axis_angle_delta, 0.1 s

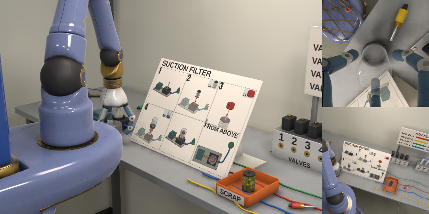R 337 170 872, -1 0 -100, 99 17 -1, 66, tips 0 -41 147, 35 20 147, -35 21 147. Base. Camera -554 -1049 1448, 64 71 -31, 74 -67 -1

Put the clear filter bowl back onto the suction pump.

position: 0.0 0.0 0.0; gripper: 5.9; thumb: 0.0 0.4 0.0; index: -0.3 -0.2 0.0; middle: 0.4 -0.2 0.0
base: 0.0 0.0 0.0
